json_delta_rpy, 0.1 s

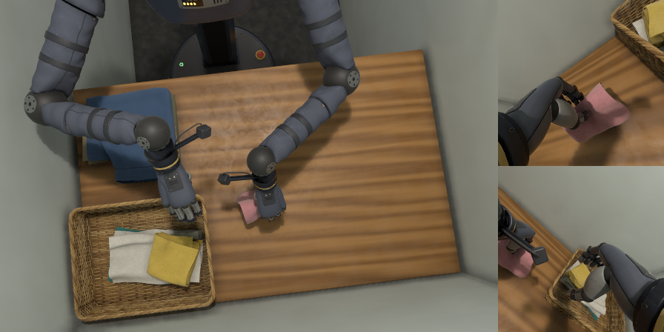R 591 -91 262, 20 4 -98, 96 18 20, 65, tips 15 7 124, 21 87 125, 4 87 125, -13 88 121, -28 90 109. L 634 89 102, 2 1 -100, -99 -12 -2, 14, tips 16 -33 123, 21 -63 126, 4 -62 125, -13 -58 122, -27 -58 109. Base. Camera 617 47 1169, -9 1 -100, 13 99 0

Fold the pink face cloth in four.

{"left": {"position": {"x": -3.3, "y": 4.3, "z": 12.4}, "rotation": {"roll": 0.0, "pitch": -0.3, "yaw": -0.6}, "grip": 0.00}}
